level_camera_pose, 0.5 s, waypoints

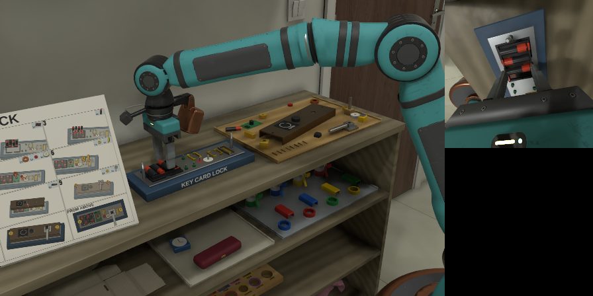R -167 530 1039, 1 100 0, -59 0 81, 49. Base. Camera 592, -2 43 90, 100 4 0
R458632510501600500441500581049 B500500500

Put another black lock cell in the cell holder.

R458636510501600500441500581038
